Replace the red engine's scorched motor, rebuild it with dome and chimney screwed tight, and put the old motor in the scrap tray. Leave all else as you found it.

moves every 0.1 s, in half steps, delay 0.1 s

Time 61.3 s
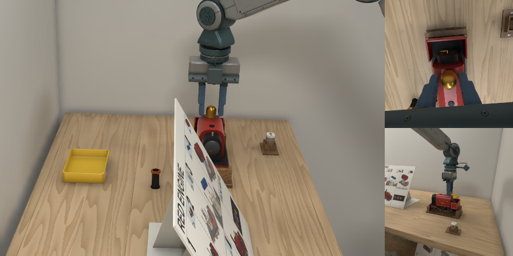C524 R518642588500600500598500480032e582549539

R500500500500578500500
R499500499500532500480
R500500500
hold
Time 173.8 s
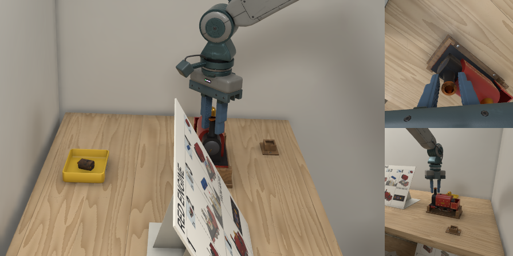C524 R518641565500600500417500556029e592541543

R500500500500468500481
hold
hold
hold
R501500499500508500500
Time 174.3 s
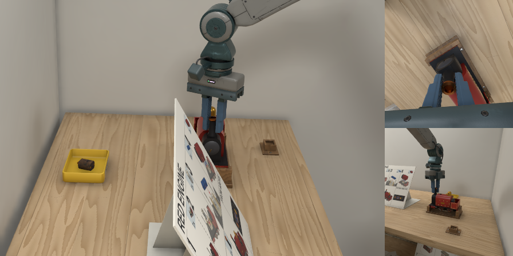C524 R518641565500600500410500544019e593541544

R501500499500550500500e496500493
R501500499500596500500
R501500499500622500500
R501500499500628500500
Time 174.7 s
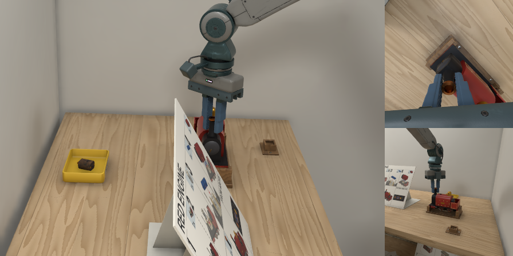C524 R518641565500600500437500578019e591541540

R501500499500628500500
R501500499500628500500
R501500499500628500500
R501500499500628500500
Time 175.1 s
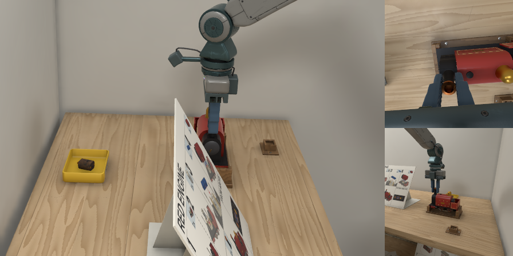C524 R518641565500600500521500598019e588540533

R501500499500628500500
R501502499500628500500
R501502499500628500500
R500502497500628500500
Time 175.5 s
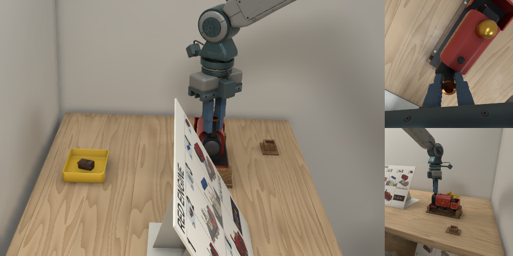C524 R518641565500600500589500545019e585540526

R500502497500628500500
R500502497500628500500e485506473
R501502499500628500500
R501502499500628500500
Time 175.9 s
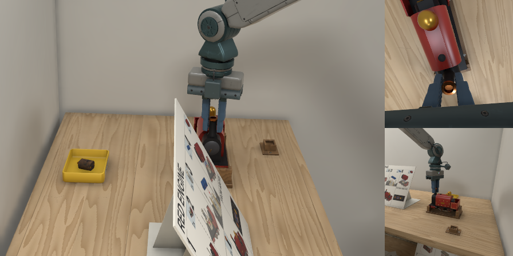C524 R518641565500600500591500458019e581542520

R501502499500628500500
R500502497500628500500
R500502497500628500500
R500502497500618500500
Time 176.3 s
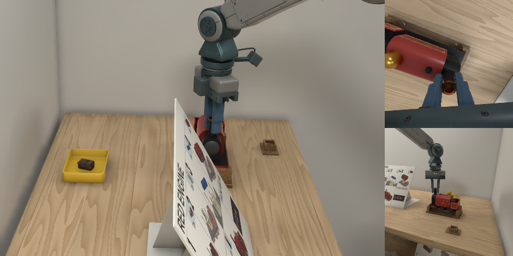C524 R518641566499600500524500403019e578544513

R500502497500578500500
R500502497500532500510
hold
hold
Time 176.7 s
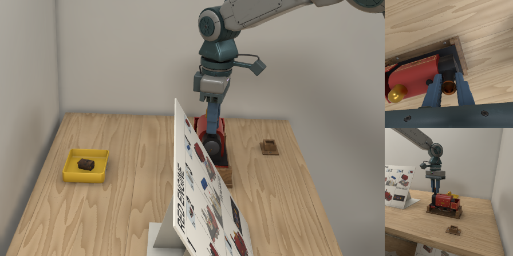C524 R518641565499600500479500402029e576546510

R501500501
hold
hold
hold
R500500500500452500500
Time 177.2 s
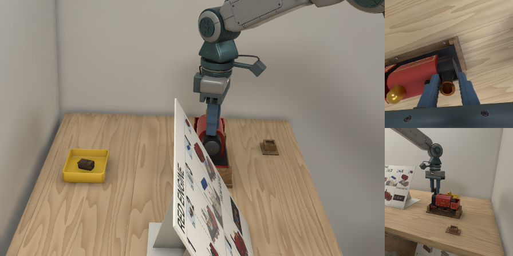C524 R518641565499600500479500402029e576546510

R500500500500402500500
R501498501500374500500
R501498501500372500500
R500498500500372500500
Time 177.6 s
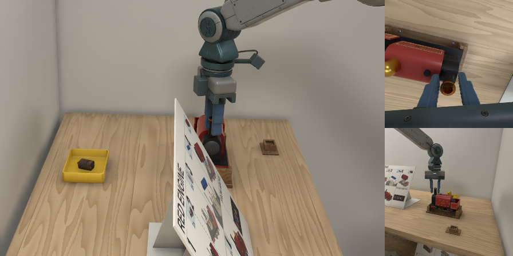C524 R518641565500600500553500415029e579543516

R500500500500372500500
R500500500500372500500
R500500500500372500500
R500500500499372499500
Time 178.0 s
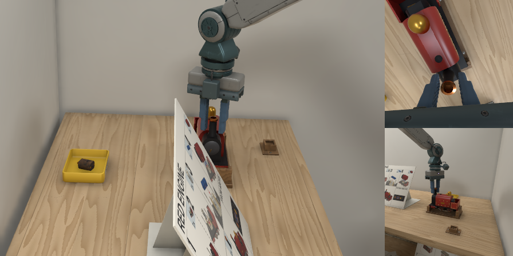C524 R518641565500600500599500488029e583541523

R500500500500372500500
R500500500500372500500
R500498500500372500500
R500498500500372500500
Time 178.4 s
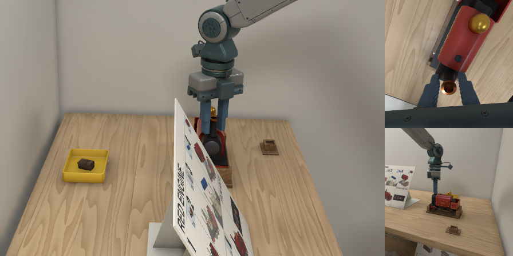C524 R518641565500600500572500570029e586540529

R500500500500372500500e519500540
R500500500500372500500
R500500500500374500500
R500500500499374499500
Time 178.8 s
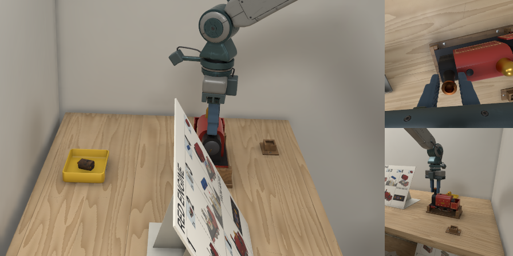C524 R518641565500600500490500600029e590540537

R501500499500372500500
R501500501500372500500
R500498500500380500500
R500500500500422500500
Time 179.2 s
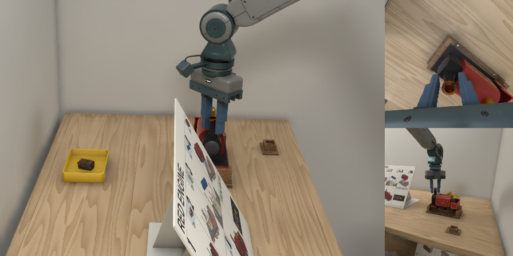C524 R518641565500600500417500556029e592541543

R500500500500468500481
hold
hold
hold
R500500500500508500500
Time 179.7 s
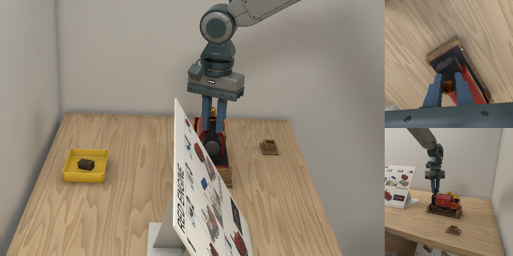C524 R518641565500600500410500544019e593541544

R500500500500550500500
R500500500500596500500
R499500499500622500500
R499500499500626500500
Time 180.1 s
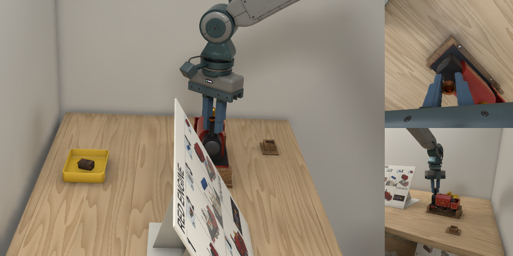C524 R518641565500600500437500578019e591541540

R499500499500628500500
R499500499500628500500
R500500500500628500500
R500500500500628500500e486500472
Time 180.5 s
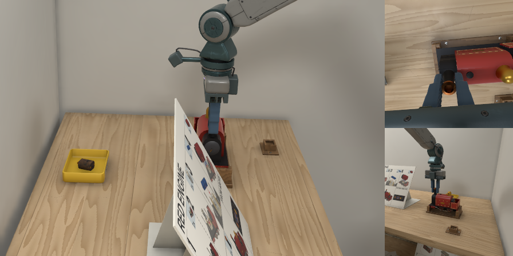C524 R518641565500600500521500598019e588540533

R500500500501628499500
R499502499500628500500
R499502499500628500500
R499502499500628500500
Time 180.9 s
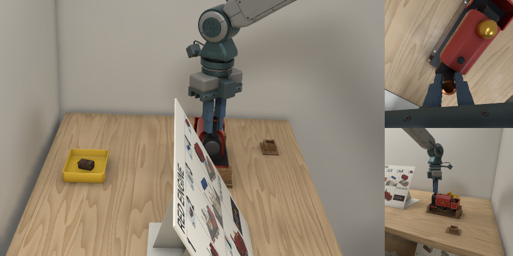C524 R518641565500600500589500545019e585540526

R499502499500628500500
R499502499500628500500
R499502499500628500500
R499502499500628500500
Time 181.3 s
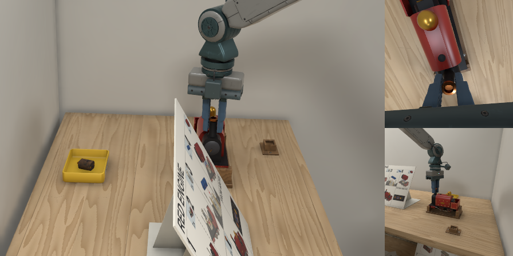C524 R518641565499600500591500458019e581542519

R500502497500628500500
R500502497501626499500
R500502497500626497500e483514472
R500502497500620500500
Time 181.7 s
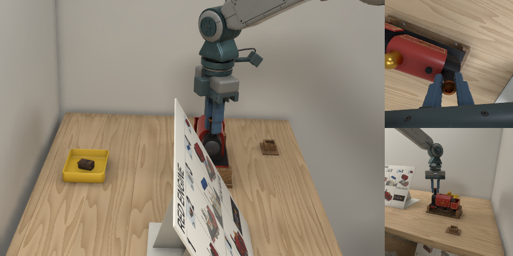C524 R518641566500600500525500403019e578545513

R499502499500580500500
R499502499500532500510
hold
hold
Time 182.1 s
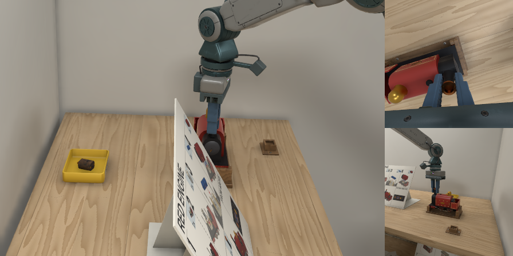C524 R518642565500600500479500402029e576546510

hold
hold
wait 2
R501500499500454500500
R501500499500406500500
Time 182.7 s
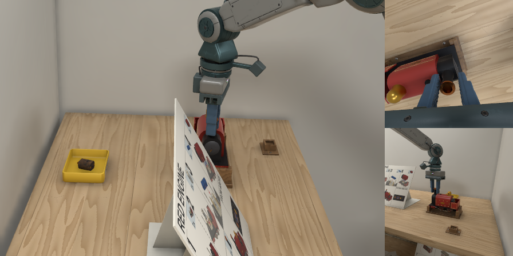C524 R518642565500600500481500402029e577545511

R501498501500380500500
R501498501500380500500
R500498500500380500500
R500500500499380499500
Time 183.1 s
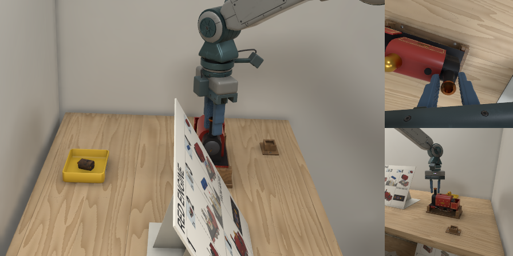C524 R518641565500600500558500419029e580542517

R500500500499378499500
R500500500500378500500
R500500500499378501500
R500500500500380500500
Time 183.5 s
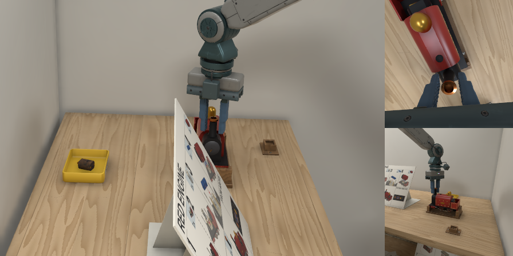C524 R518642565500600500599500490029e583541524

R500500500500380500500
R500498500500380500500
R500498500500378500500
R500500500500378500500
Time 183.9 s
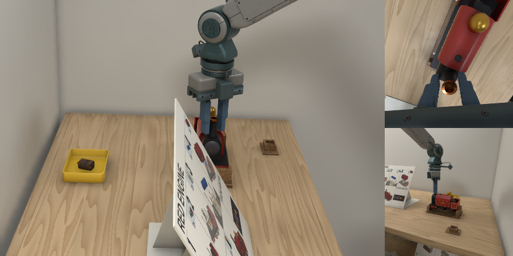C524 R518641565500600500574500568029e586540530

R500500500499380499500
R500500500499380499500
R500500500500380500500
R500500500500378500500e518504538
